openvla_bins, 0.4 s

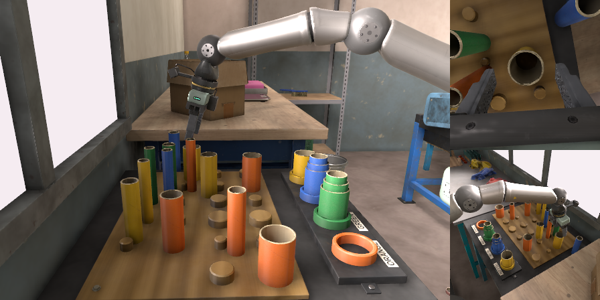R -89 -47 914, -26 91 32, 13 -30 95, 68. Base. Camera 363, 0 -95 -30

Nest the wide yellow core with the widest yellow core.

126 129 128 128 128 128 157 128 128 128
